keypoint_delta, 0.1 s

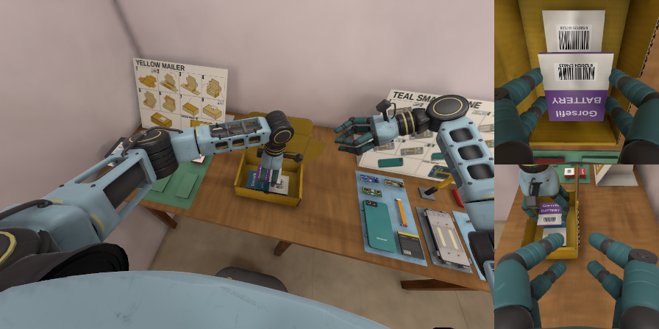R 287 409 379, -80 58 18, 22 0 97, 25, tips 18 -21 131, 19 21 131, -19 21 131, -19 -20 131. L 78 551 344, -1 100 -1, -20 -1 -98, 64, tips 18 39 131, 19 -41 131, -19 -40 131, -19 40 131. Base. Head 12 55. Camera 628, 0 82 57, 100 0 0

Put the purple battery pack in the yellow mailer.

R499500500499500496501500505t500500500i500500500m500500500r500500500 L499540501505501516499500487t500486499i500524497m500523497r500477497
